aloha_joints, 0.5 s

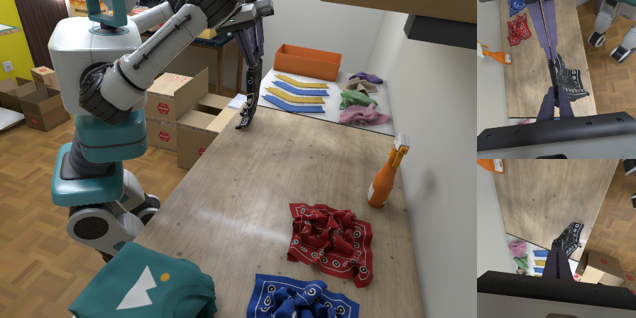R joints 134 9 -102 88 -73 81 21, 493 19 1140, 45 2 -89, -73 58 -36, 2. L joints 107 28 -77 63 115 -95 -89, 554 97 1140, 4 -47 -88, -73 59 -35, 10. Torso joints 326. Base. Camera 95 -926 1466, 31 75 -58, 94 -33 9
[1.866, 0.488, -1.338, 1.103, 2.005, -1.661, -1.548, 0.08, 2.334, 0.155, -1.780, 1.527, -1.268, 1.407, 0.366, 0.02, 0.326, 0.000, 0.000, 0.000]

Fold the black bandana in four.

[1.762, 0.452, -1.377, 1.091, 1.957, -1.436, -1.629, 0.04, 2.273, 0.189, -1.907, 1.611, -1.447, 1.302, 0.396, 0.01, 0.326, 0.000, 0.000, 0.000]
